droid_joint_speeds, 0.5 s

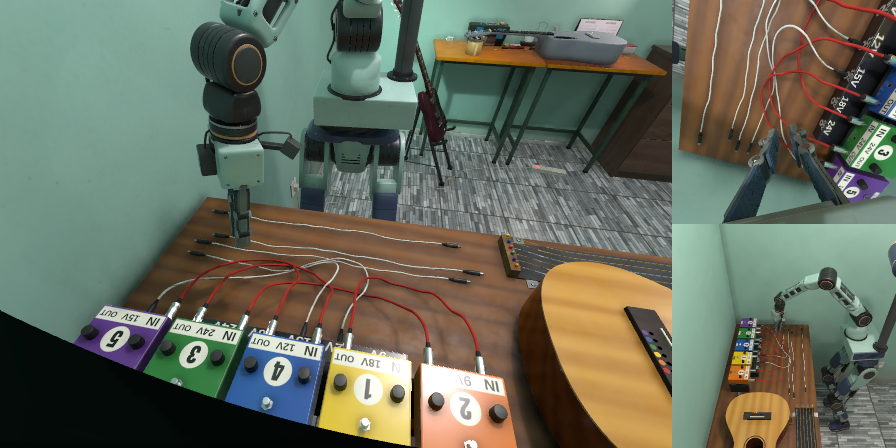R joints -8 38 -32 102 21 40 26, 530 -174 152, 8 -12 -99, 86 50 1, 20. Torso joints 397. Base. Camera 908 25 545, -72 -6 -69, -9 100 1

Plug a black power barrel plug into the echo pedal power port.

[0.30, 0.19, -0.18, -0.05, 0.22, 0.04, 0.41, 0.85, 0.000, 0.000, 0.000, 0.000]
